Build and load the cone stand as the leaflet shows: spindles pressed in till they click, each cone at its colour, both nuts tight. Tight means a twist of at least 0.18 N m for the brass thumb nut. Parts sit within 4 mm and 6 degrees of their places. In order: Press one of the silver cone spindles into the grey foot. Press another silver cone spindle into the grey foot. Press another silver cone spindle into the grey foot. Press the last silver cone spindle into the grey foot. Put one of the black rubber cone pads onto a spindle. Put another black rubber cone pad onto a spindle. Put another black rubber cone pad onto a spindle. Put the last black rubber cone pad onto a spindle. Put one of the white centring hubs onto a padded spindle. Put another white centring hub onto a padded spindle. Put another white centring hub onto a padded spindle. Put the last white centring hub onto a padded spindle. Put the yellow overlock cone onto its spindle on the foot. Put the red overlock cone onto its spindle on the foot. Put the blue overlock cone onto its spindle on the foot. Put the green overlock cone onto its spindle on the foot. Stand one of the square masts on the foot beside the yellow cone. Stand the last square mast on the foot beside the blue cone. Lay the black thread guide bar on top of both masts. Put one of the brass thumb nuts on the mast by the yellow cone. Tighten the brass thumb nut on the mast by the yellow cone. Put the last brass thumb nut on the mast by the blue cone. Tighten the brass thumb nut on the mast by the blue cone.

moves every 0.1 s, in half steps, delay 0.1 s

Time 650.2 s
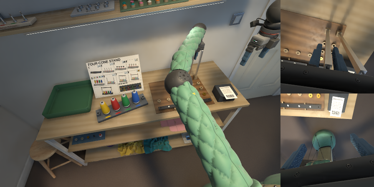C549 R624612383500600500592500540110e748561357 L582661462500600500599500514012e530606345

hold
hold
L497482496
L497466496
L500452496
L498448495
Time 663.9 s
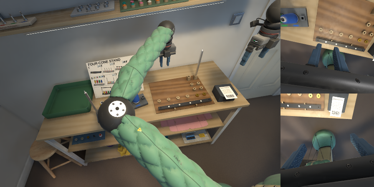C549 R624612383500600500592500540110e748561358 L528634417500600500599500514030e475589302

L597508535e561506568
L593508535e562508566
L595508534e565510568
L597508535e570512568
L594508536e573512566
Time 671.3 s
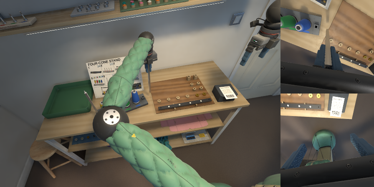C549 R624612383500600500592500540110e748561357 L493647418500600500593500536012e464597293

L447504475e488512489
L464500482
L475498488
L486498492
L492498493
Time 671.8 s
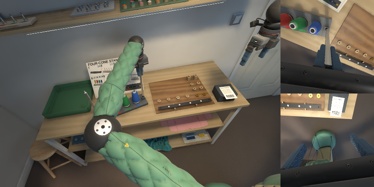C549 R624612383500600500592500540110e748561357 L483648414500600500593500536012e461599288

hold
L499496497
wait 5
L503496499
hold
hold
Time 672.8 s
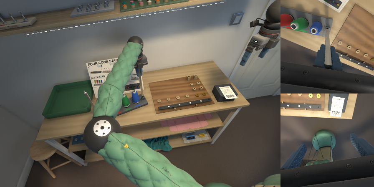C549 R624612382500600500592500540110e748561357 L483648414500600500593500536012e461599288

hold
L500498496
L500504496
L500508496
L502508496
L501506498
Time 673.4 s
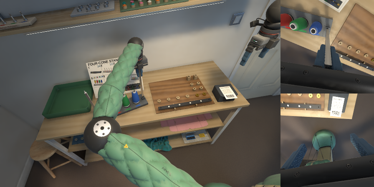C549 R624612383500600500592500540110e748561357 L483650413500600500593500536012e460600288

L499506497
L500506496
L502506496
L501506498
L501508498
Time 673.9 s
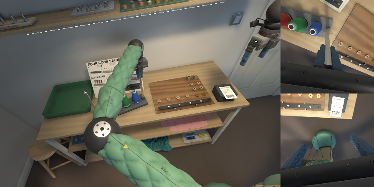C549 R624612382500600500592500540110e748561357 L483653414500600500593500536012e460601288

L499508497
L499506497
L502506496
L502508496
L499508497
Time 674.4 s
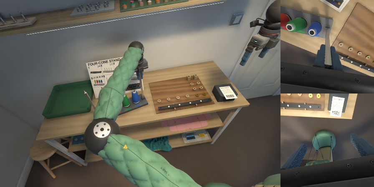C549 R624612383500600500592500540110e748561357 L483656413500600500593500536012e459603288

L499506497
L501506498
L501508498e507506516
L501506498
L501504498
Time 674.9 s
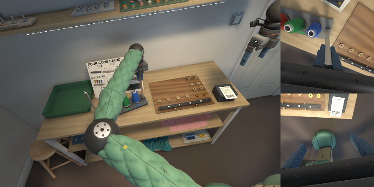C549 R624612383500600500592500540110e748561358 L483659414500600500593500536012e459603288

L499508497
L499508497
L502506496
L502504496
L501502498
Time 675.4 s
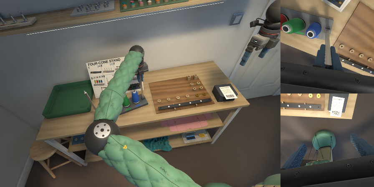C549 R624612383500600500592500540110e748561358 L483662413500600500593500536012e459605288

L501500498
hold
hold
L499502497500500500518
hold
hold
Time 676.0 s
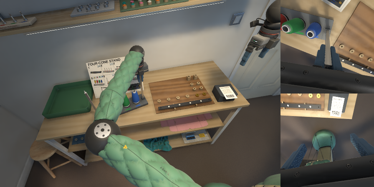C549 R624612383500600500592500540110e748561358 L483662414500600500593500536013e459605288

hold
L501488498
L502472496
L502450496
L499428497e517476514
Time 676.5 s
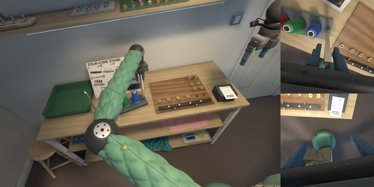C549 R624612383500600500592500540110e748561357 L483657413500600500593500536030e459603288

L501424498e519472515
L502438496e516482516
L501462498
hold
hold
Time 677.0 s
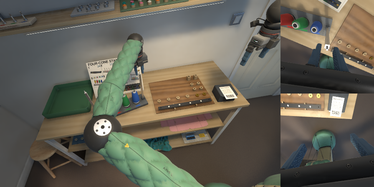C549 R624612383500600500592500540110e748561358 L483644414500600500593500536030e461597288

L499498497
hold
L503492495500498500510
L508482493500496500500
L517476489500492500500
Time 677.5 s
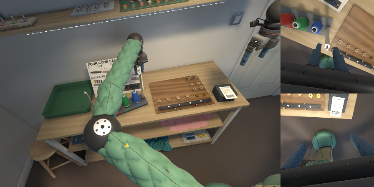C549 R624612382500600500592500540110e748561357 L484643413500600500593500538040e461597288

L535476483500486500500
L555478475501478498500
L574482470501472498500e508484502
L584490471500468500500e513482509
L595500477500466500500e517486519
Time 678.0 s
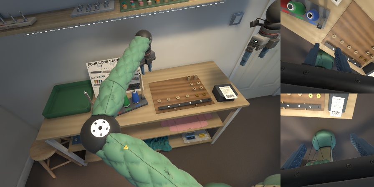C549 R624612382500600500592500540110e748561357 L500638407500600500582500557040e462591286

L600516484500464500500e521492528
L596530491500464500500e524498536
L593542492498462499500e523504540
L584550494499464497500e522508539
L580560492501464498500
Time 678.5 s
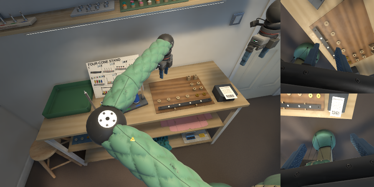C549 R624612383500600500592500540110e748561358 L526648405500600500557500582040e467589292

L574566486500464500500
L567572482500464500500
L560578478501464498500e513520530
L552580476501464498500e513522530
L550578475501464498500e514524533
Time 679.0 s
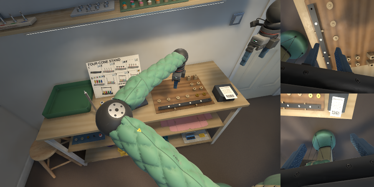C549 R624612383500600500592500540110e748561358 L544670400500600500525500597040e471592299

L552582476501464498500e516524534
L552582476500464500500
L549580477500466500500
L540566481500470500500
L531548485501478498500
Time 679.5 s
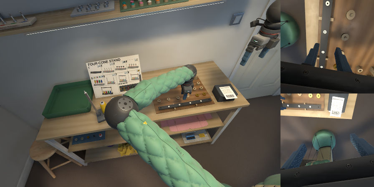C549 R624612383500600500592500540110e748561358 L557692394500600500493500600040e475597307

L519526490501488498500
L507510495500494500500
L502502496
hold
hold
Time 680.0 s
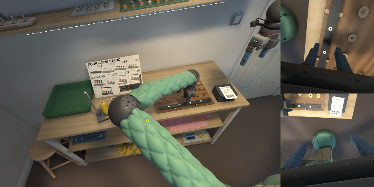C549 R624612383500600500592500540110e748561358 L560696393500600500487500599040e476599308

hold
hold
L497496496
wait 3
L498514499e505514512
L498532499e506518515
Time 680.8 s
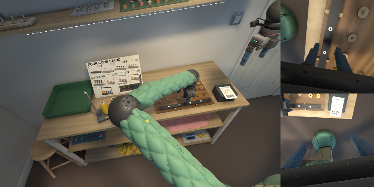C549 R624612383500600500592500540110e748561358 L560696393500600500487500599040e476599309

L499548497
L499558497
L499548497
L499532497
L499512497
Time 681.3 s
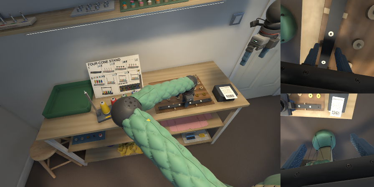C549 R624612383500600500592500540110e748561358 L560709393500600499487501599040e477605311

hold
hold
L499496497503500499460
L499498497
hold
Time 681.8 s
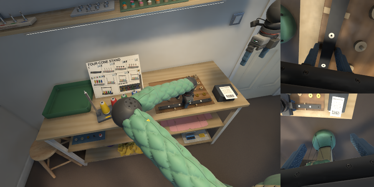C549 R624612383500600500592500540110e748561358 L560711393500600501487499599026e476606311

hold
hold
hold
L501484498
L499468497e504488500
L486454497
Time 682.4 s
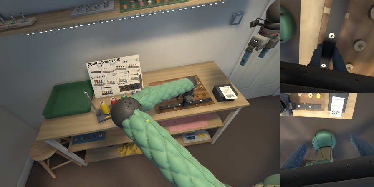C549 R624612383500600500592500540110e748561358 L560708393500600501487499599025e476604311

L471442495
L453430494
L437420495e476478461
L431418496e474476456
L429418495e478480458
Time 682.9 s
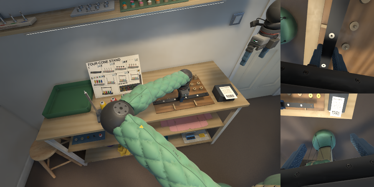C549 R624612383500600500592500540110e748561358 L548691393500600501487499599025e471598302

L428422494e478486461
L424422497e478486461
L425426495e483488465
L421426495e482490463
L416428495499498502500e483494465
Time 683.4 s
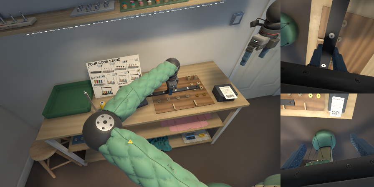C549 R624612383500600500592500540110e748561358 L525669393500600501487499599025e462590284

L416434495e485496469
L413436496500496500500e488496473
L411440496500492500500e488498475
L408446497500490500500e490500481
L405448498500490500500e492500482
